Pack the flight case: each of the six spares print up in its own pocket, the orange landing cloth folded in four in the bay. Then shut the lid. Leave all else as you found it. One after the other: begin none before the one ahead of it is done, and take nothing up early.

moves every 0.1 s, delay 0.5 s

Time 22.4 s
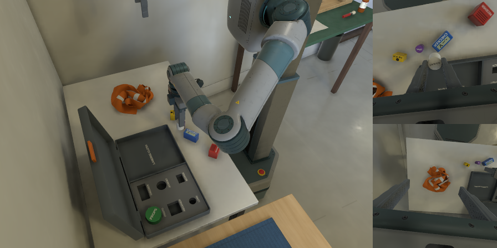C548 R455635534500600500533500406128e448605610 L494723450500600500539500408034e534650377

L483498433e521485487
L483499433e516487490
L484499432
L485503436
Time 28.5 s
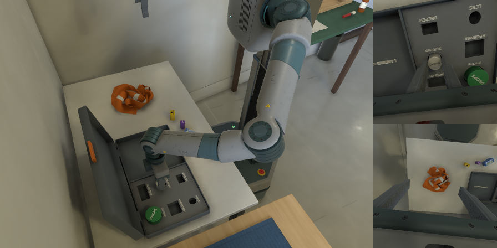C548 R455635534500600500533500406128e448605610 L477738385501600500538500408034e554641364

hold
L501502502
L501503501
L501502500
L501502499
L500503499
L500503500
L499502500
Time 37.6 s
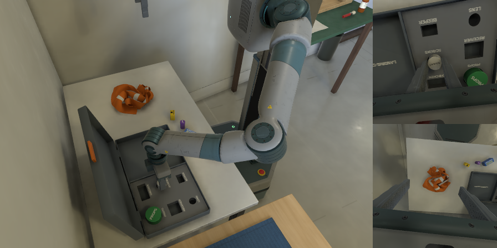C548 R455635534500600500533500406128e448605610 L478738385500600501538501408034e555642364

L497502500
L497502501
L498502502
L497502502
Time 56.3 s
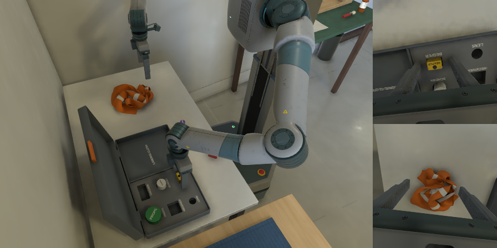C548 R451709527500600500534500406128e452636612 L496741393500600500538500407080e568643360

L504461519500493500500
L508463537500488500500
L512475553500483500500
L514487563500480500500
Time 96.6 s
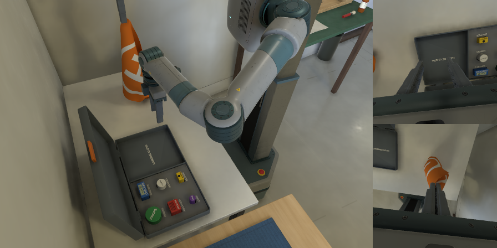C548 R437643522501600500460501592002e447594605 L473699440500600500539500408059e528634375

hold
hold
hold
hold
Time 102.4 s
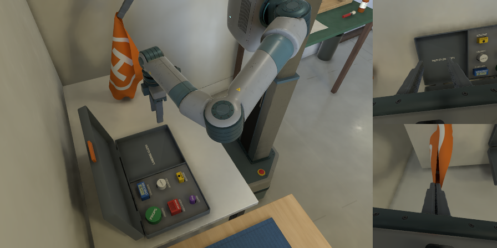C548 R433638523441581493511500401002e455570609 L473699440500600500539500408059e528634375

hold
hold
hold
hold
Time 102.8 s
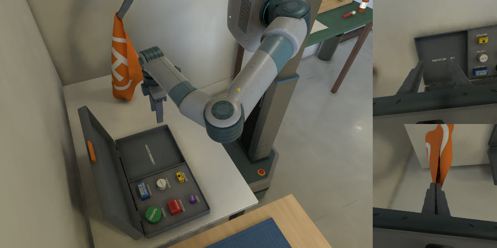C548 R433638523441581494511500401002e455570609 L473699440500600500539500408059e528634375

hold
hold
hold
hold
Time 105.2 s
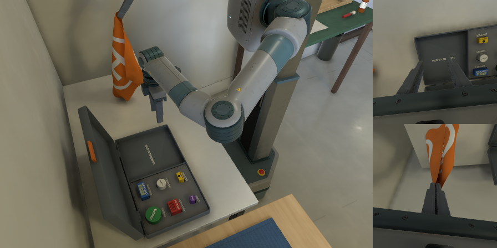C548 R433638523441581494511500401002e455570609 L473699440500600500539500408059e528634375

hold
hold
hold
hold
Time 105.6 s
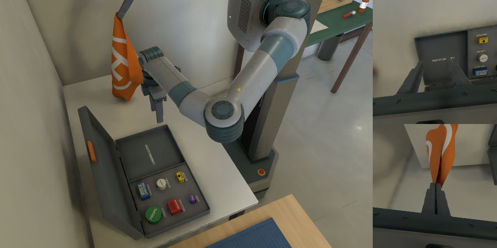C548 R433638523441581494511500401002e455570609 L473699440500600500539500408059e528634375

hold
hold
hold
hold
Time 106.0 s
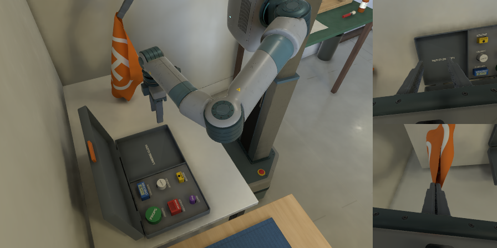C548 R433638523441581494511500401002e455570609 L473699440500600500539500408059e528634375

hold
hold
hold
hold
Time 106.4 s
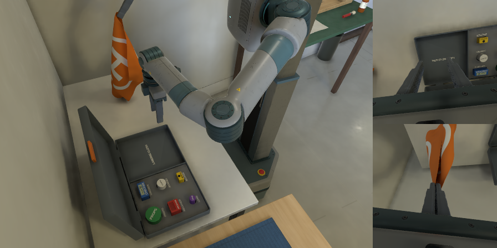C548 R433638523441581494511500401002e455570609 L473699440500600500539500408059e528634375

hold
hold
hold
hold
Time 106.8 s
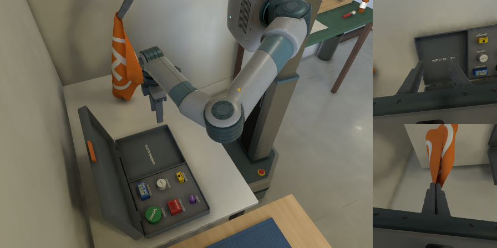C548 R433638523441581494511500401002e455570609 L473699440500600500539500408059e528634375

hold
hold
hold
hold
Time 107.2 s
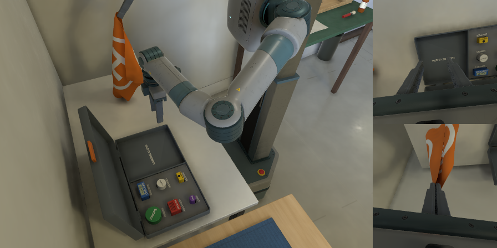C548 R433638523441581494511500401002e455570609 L473699440500600500539500408059e528634375

hold
R502500498
R506506490500498500500
R510513479500496500500
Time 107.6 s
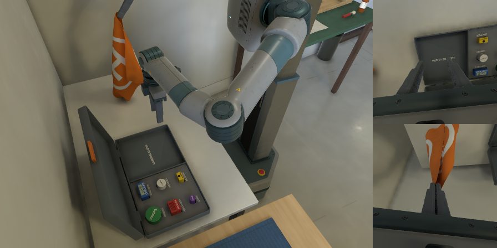C548 R433638523441581494511500401002e455570609 L473699440500600500539500408059e528634375

R516520466500495500500
R519525457500494500500
R522528452500493500500e484510445
R522529450499492500500
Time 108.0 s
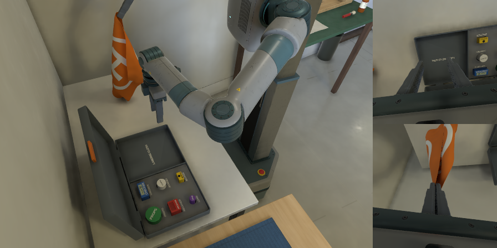C548 R433638523441581493511500401002e455570609 L473699440500600500539500408059e528634375

R523529451499492500500
R523529451499493500500
R523529452500493500500
R522529454500493500500
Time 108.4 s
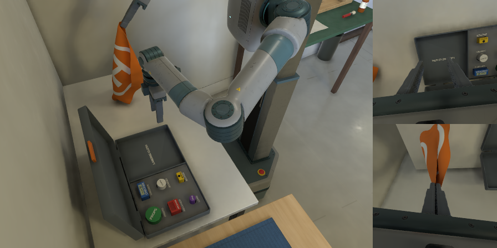C548 R437645512442581491516500401002e451572599 L473699440500600500539500408059e528634375

R516529466500493500500
R509528483499494500500e496520482
R497525510
R487521533
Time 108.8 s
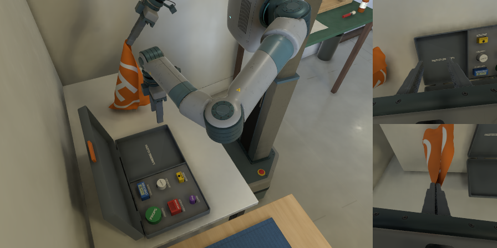C548 R445656493443581485525500403002e446578575 L473699440500600500539500408059e528634375

R481519549
R479519554
R479521553501500498500
R479524552502500497500
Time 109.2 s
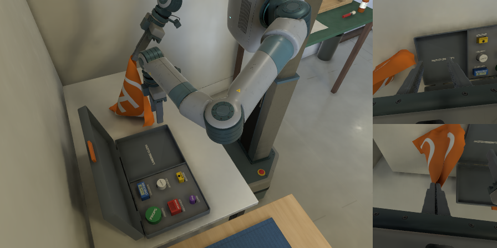C548 R449664485444581482531500405002e445583566 L473700440500600500539500408059e528634375

R481529549503500494500e508515560
R482534547503500492500e510515555
R482538544504500489500
R483540542504500488500
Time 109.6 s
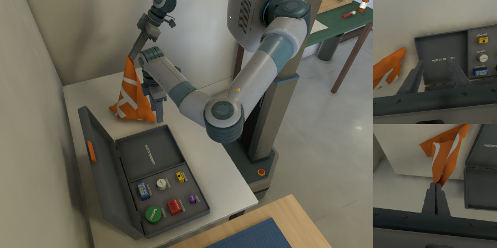C548 R443671499444581481532499405002e443588580 L473699440500600500539500408059e528634375

R483542541504500487500
R484542540504500487500
R486537536504500488500
R489531530504500490500
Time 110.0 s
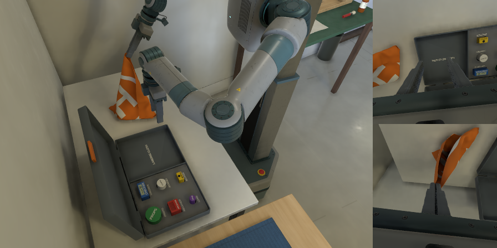C548 R436681515450585483532500405002e446594600 L473699440500600500539500408059e528634375

R493519520
R497509510501500497500
hold
hold
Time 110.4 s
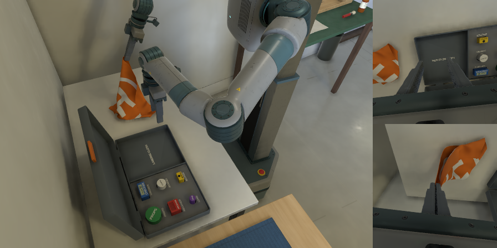C548 R430695528463592487532500405002e449599614 L473700440500600500539500408059e528634375

hold
hold
hold
R501499499
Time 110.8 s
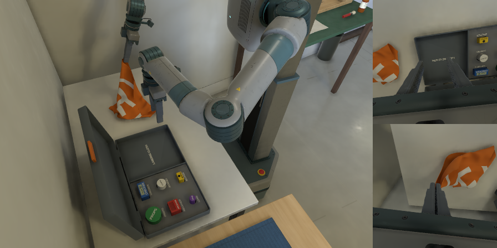C548 R427702535470595490532500405002e451602619 L473700440500600500539500408059e528634375

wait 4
R503490498502499494500
R504479495505499488500
R506464491508498480500e493480479
R509453489510497474500
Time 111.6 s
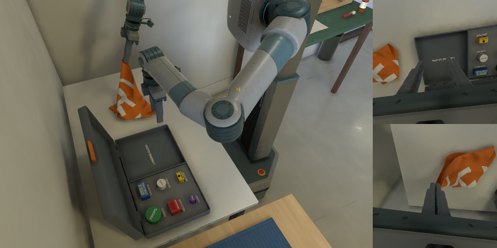C548 R427702535470595490532500405002e451602619 L473699440500600500539500408059e528634375

R511445487511496469500
R513441486511496467500
R513438486512496467500
R514437486513497467500e488483442
R514434487513497468500e490482438
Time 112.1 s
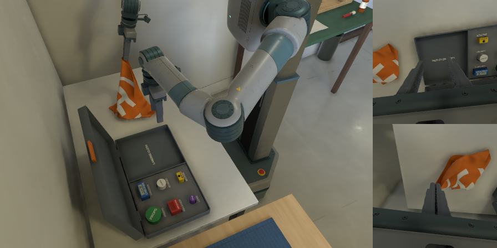C548 R428697534480598494532501405002e450598616 L473699440500600500539500408059e528634375

R515431488513498468500e492485436
R515428489513498468500e494491436
R514429490513499469500e497490434
R512442493511499474500e503478437
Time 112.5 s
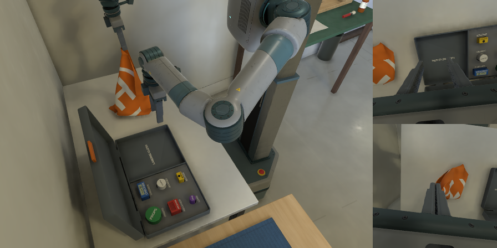C548 R431677529520598508537500407002e446589599 L473699440500600500539500408059e528634375

R509457495509499481500e510466440
R507468497507499487500e516458441
R504478499504500493500e515466454
R502487500e510481470
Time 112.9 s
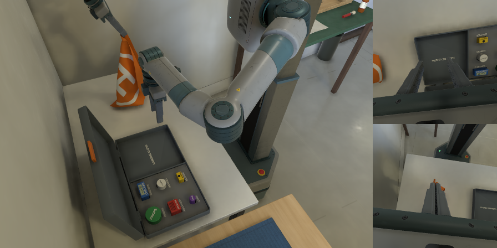C548 R435657526549585520539500408002e445585585 L473700440500600500539500408059e528634375

hold
hold
hold
hold
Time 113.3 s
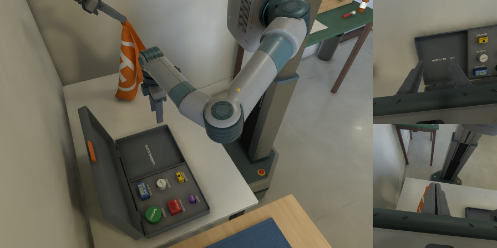C548 R438641523569567529540499408002e447575567 L473700440500600500539500408059e528634375

hold
hold
R502499502
hold
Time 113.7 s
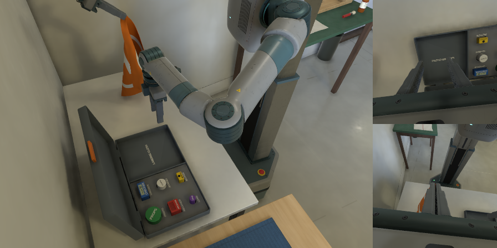C548 R438638523570565530539500408002e450569560 L473700440500600500539500408059e528634375

hold
hold
hold
hold
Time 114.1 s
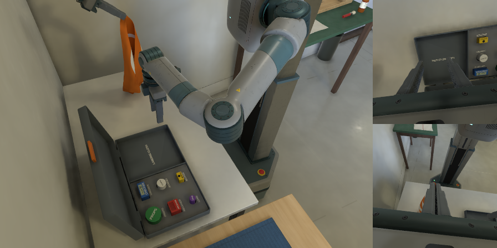C548 R438638523570564530539500408002e450569560 L473700440500600500539500408059e528634375

hold
hold
hold
hold
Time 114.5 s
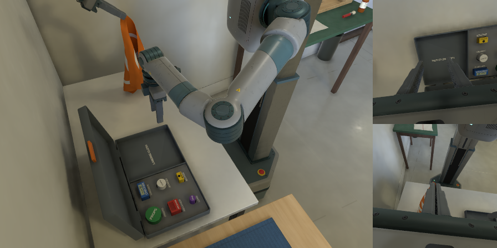C548 R438638523570565530539500408002e450569561 L473700440500600500539500408059e528634375

hold
hold
hold
hold
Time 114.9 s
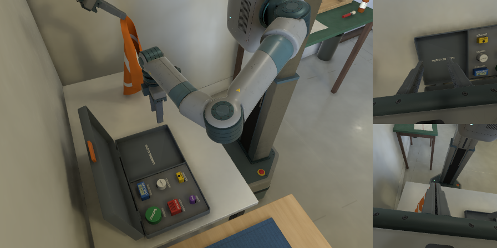C548 R438638523570565530539500408002e450569561 L473700440500600500539500408059e528634375

hold
hold
hold
hold
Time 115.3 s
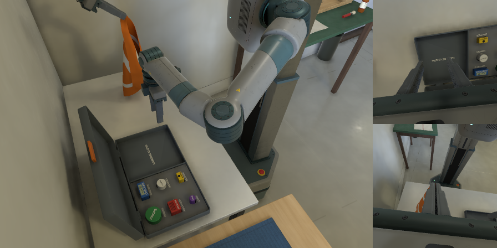C548 R438638523570565530539500408002e450569561 L473700440500600500539500408059e528634375

hold
hold
hold
hold
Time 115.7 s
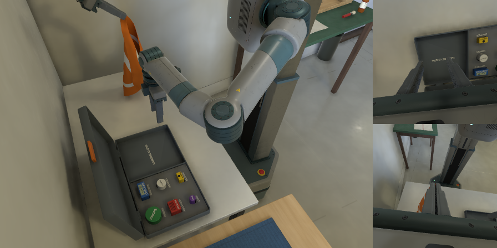C548 R438638523570565530539500408002e450569561 L473700440500600500539500408059e528634375

hold
hold
hold
hold
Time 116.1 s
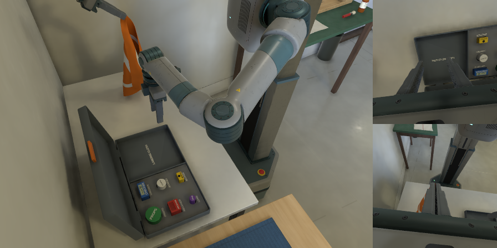C548 R438638523570565530539500408002e450569561 L473700440500600500539500408059e528634375

hold
hold
hold
hold
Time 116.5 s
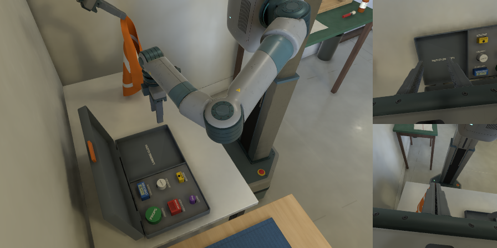C548 R438638523570565530539500408002e450569561 L473700440500600500539500408059e528634375

hold
hold
hold
hold
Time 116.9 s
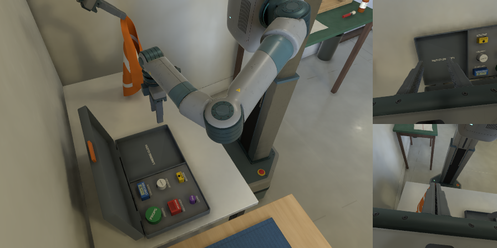C548 R438638523570565530539500408002e450569561 L473700440500600500539500408059e528634375

hold
hold
hold
hold
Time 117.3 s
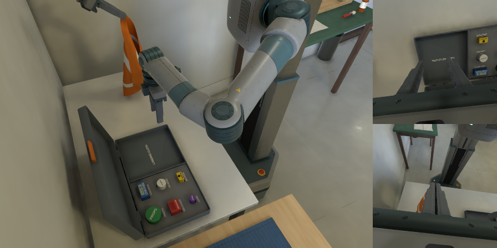C548 R438638523570565530539500408002e450569561 L473700440500600500539500408059e528634375

hold
hold
hold
hold
hold
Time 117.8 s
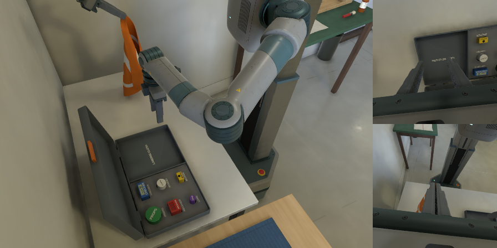C548 R438638523570565530539500408002e450569561 L473700440500600500539500408059e528634375

hold
hold
hold
hold
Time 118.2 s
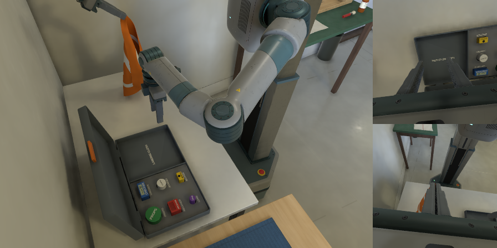C548 R438638523570565530539500408002e450569561 L473700440500600500539500408059e528634375

hold
hold
hold
R505503493497500507500e499499507
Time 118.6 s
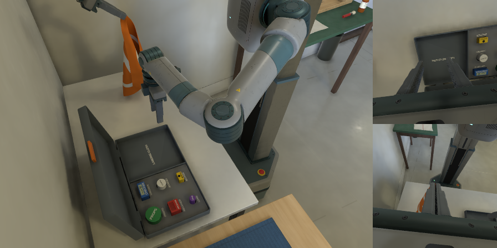C548 R438638523570565530539500408002e450569561 L473700440500600500539500408059e528634375

R508508484494500515500e500494518
R512514471490500523500e502489525
R514518461488500527500e502490522
R516523454489500525500
R517527451490500520500
R517530450493500514500
R517531450494500510500e500507470
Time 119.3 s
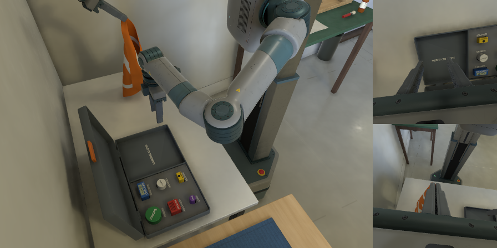C548 R440640520564571528540501408002e450568563 L473700440500600500539500408059e528634375

R517532451495500509500e501508465
R517532453495500508500e502508464
R516528458496500508500
R513523466497500506500
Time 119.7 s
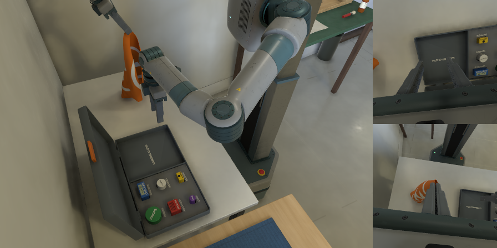C548 R444648506542589519540501408002e451564567 L473699440500600500539500408059e528634375

R509515478497500504500
R505507489498501502500
hold
hold
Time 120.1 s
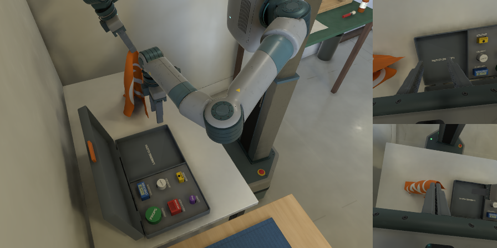C548 R450659489533593515540501408002e452566557 L473700440500600500539500408059e528634375

hold
hold
hold
hold
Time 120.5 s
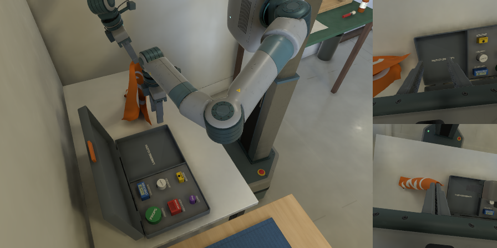C548 R452664481529595513539500408002e452567550 L473700440500600500539500408059e528634375

R500499502
hold
R500499502
hold
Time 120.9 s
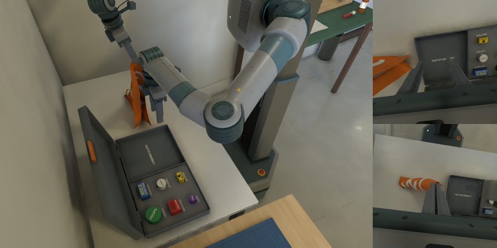C548 R452664481529595512539500408002e452567550 L473700440500600500539500408059e528634375

hold
hold
hold
hold
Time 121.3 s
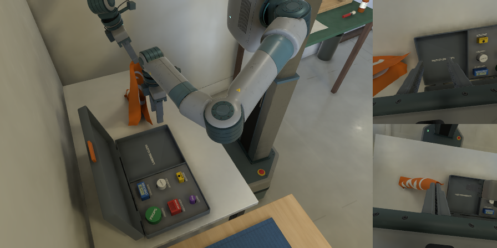C548 R452664482529595512539500408002e452567550 L473700440500600500539500408059e528634375

hold
hold
hold
hold
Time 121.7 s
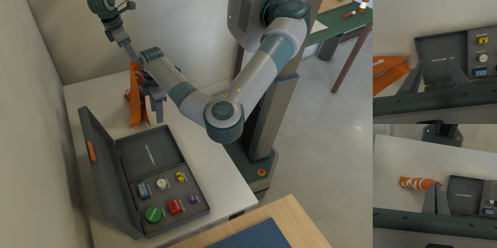C548 R452664482529595512539500408002e452567550 L473700440500600500539500408059e528634375

hold
hold
hold
hold
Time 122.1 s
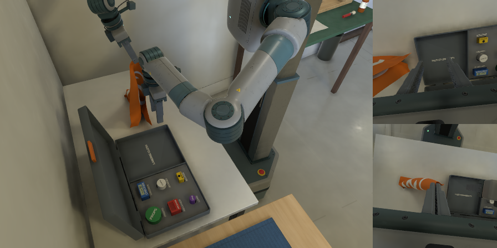C548 R452664482529595512539500408002e452567550 L473700440500600500539500408059e528634375

hold
hold
R497502511
R492506521
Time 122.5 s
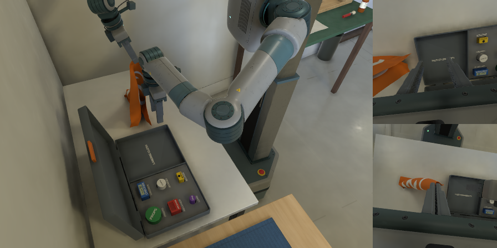C548 R452664482529595512539500408002e452567550 L473700440500600500539500408059e528634375

R487511534e493506524
R483514542e492507530
R481515547e491511536
R480516548500499501500e488519542
R481518548e489522542
